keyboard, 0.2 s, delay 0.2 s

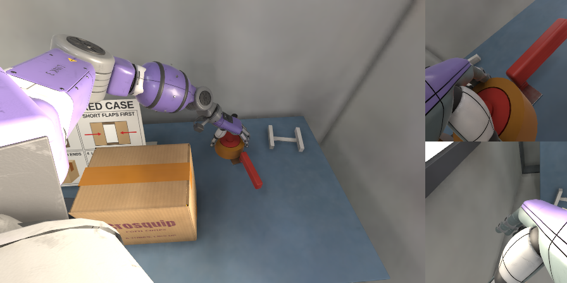R 506 176 266, 64 -14 75, 3 99 15, 96, tips 16 -12 123, 21 101 126, 4 107 125, -12 107 122. L 61 556 455, 0 100 1, -100 0 -3, 96, tips 16 14 122, 22 -109 122, 4 -106 126, -12 -103 122. Base. Head 40 50. Camera 663, 0 77 64, 100 0 0

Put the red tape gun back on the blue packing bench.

L> f1 x4
